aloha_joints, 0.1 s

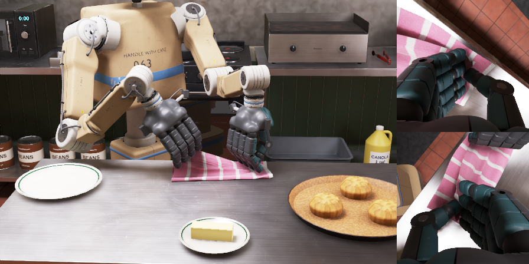R joints 24 27 117 54 -108 42, 518 -191 969, 26 42 -87, 96 -19 20, 0, tips 0 -17 180, 43 3 183, 14 3 183, -14 3 183, -43 3 183. L joints 61 -10 56 3 -112 -73, 630 -15 928, -1 0 -100, 14 99 0, 0, tips 0 15 180, 43 -5 183, 14 -5 183, -14 -5 183, -43 -5 183. Torso joints 528. Camera 1706 -1188 1592, -70 62 -34, 67 75 -1
[1.065, -0.181, 0.977, 0.049, -1.949, -1.274, 0.00, 0.000, 0.015, 0.180, 0.043, -0.005, 0.183, 0.014, -0.005, 0.183, -0.014, -0.005, 0.183, -0.043, -0.005, 0.183, 0.415, 0.464, 2.049, 0.942, -1.888, 0.728, 0.00, 0.000, -0.017, 0.180, 0.043, 0.003, 0.183, 0.014, 0.003, 0.183, -0.014, 0.003, 0.183, -0.043, 0.003, 0.183, 0.528]

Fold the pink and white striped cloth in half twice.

[1.060, -0.177, 0.980, 0.046, -1.949, -1.280, 0.20, 0.000, 0.036, 0.180, 0.043, -0.029, 0.183, 0.014, -0.029, 0.183, -0.014, -0.029, 0.183, -0.043, -0.029, 0.183, 0.415, 0.467, 2.050, 0.945, -1.889, 0.729, 0.00, 0.000, 0.005, 0.170, 0.043, -0.007, 0.179, 0.014, -0.007, 0.179, -0.014, -0.007, 0.179, -0.043, -0.007, 0.179, 0.528]
